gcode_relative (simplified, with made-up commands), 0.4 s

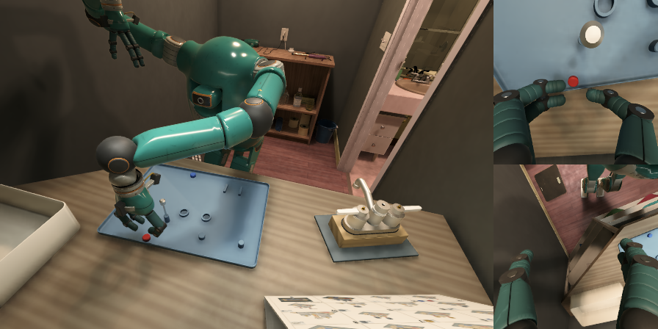R 291 -241 310, 0 1 -100, 0 100 1, 126, tips 0 -75 146, 12 74 147, -12 74 147. L 628 222 46, 1 0 -100, -17 99 0, 27, tips 0 23 130, 12 -21 130, -12 -21 130. Base. Camera 784 593 545, -67 -39 -63, -55 83 7

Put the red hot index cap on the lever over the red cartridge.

T2 G91 G1 X0.3 Y-1.9 Z-30.8 A-0.6 B3.5 C0.0 S27.0
